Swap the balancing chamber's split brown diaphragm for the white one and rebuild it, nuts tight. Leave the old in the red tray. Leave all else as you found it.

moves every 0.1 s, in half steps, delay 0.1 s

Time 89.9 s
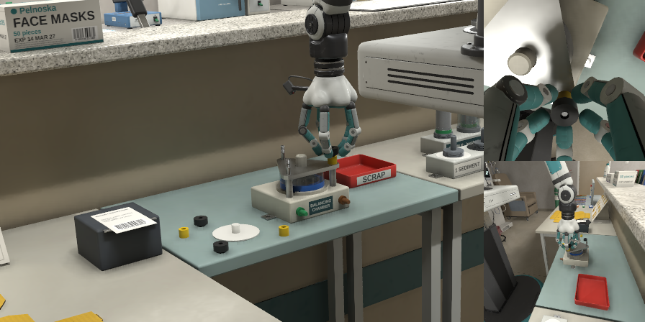C515 R540600641500600500600500496033t500476646i523493646m514520646r486520647l478492646e565448598

R503498499500492500500t500504500m498496500r503496500l504502500
R502498501500482500500t500504500i496501500m497496500r503496500l504502500
R502498501500454500500t500505500i496501500m499500500r503496500l505502500
R502498501499420502500t500499500r501499500l500500499
R503500499499400502500t500502499i498500499m498496498r503497498l504502498
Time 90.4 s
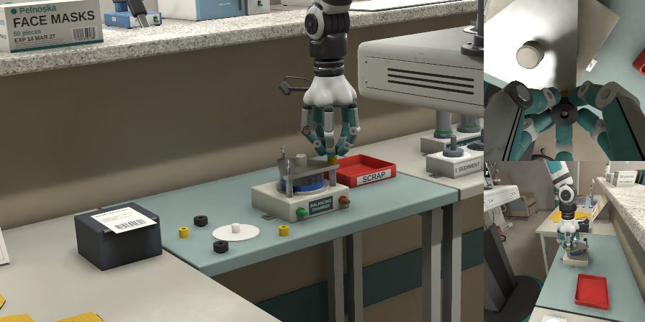C515 R540600641501600500598499521024t500480647i519494647m512518647r488516648l481494648e565448598

R503500499500396500500t500505497i493501496m495491495r506492495l508503495
R503500499500396500500t500509496i489503494m493488494r508489493l513505494
R500498500500396500500t500509495m492488493r508489492l513505493
R500498500500396500500i489503494r508490493
R501498498499396502500l512506493
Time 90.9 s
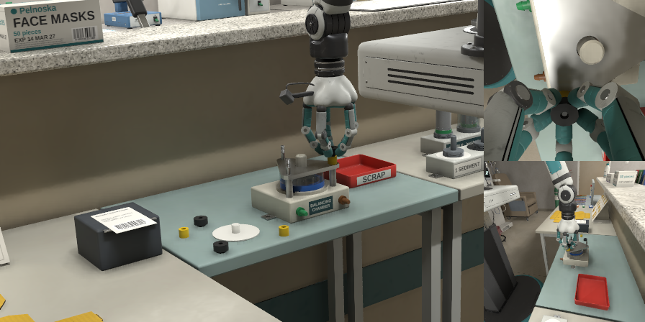C515 R541600641500600500540500592022t500481646i518495646m511516646r489514647l482493647e565448598

R503498499499396502500t500508496
R503498499500396500500
R501498498500396500500
R501498498500396500500
R503498499500396500500
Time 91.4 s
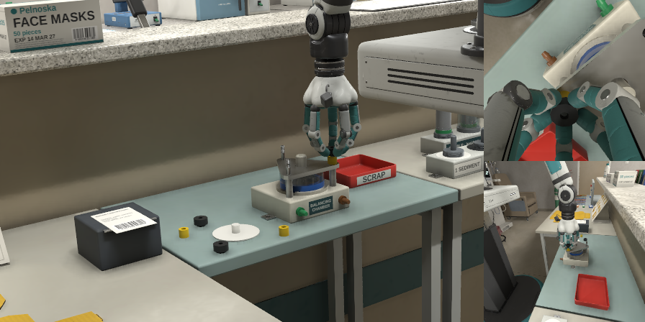C515 R540600641500600500448500585022t500481646i518495646m511516646r489515647l482493646e565448598

R501498498500396500500
R501498498500396500500
R503498499500396500500i489502494m494488493l511507493
R503498499500396500500
R503498499500396500500
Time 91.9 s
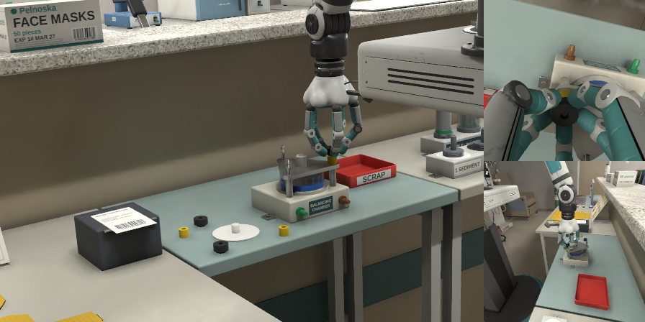C515 R540600641500600500400500507022t500481646i518495646m511516646r489515647l482494646e565448598

R503498499500394500500
R503498499500394500500
R503498499500396500500
R503498499500396500500m493489494l511506494
R503498499500396500500
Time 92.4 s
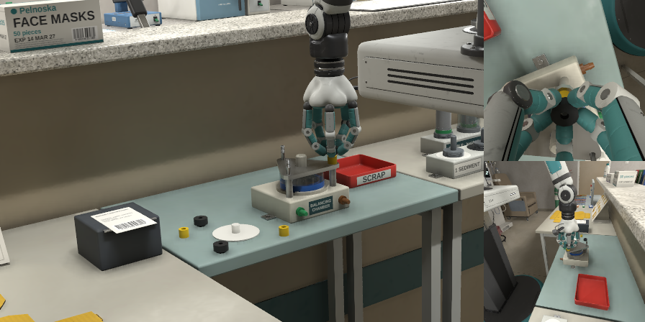C515 R540600641500600500437500422022t500481646i518494646m512516646r489515646l482494646e565448598

R503498499500396500500
R503498499500396500500
R503498499500398500500
R503498499500430500500
R503498499500470500500
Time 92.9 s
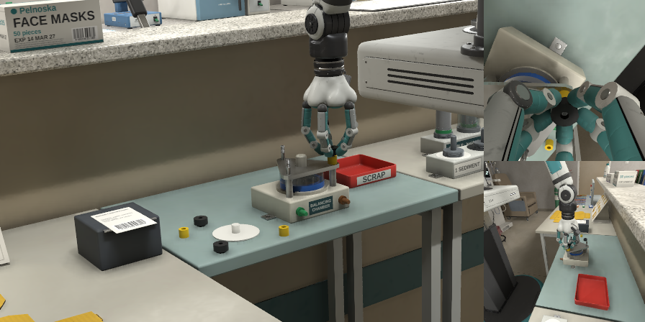C515 R540600641500600500525500403022t500481646i518494646m512516647r489515646l482494646e565448598

Rt500507497i491502496m493491495r507491495l509506496
Rt500505498i492502497m494492496r505493496l507505497
Ri493501497m495493497r505494497l506505497
R502498501500502500500t500502499i497501499m498497499r502497499l503502499
R502498501500504500500t500500499i500500499m500500499r500500499l500500499
R503498499500512500500m500500499r500500499
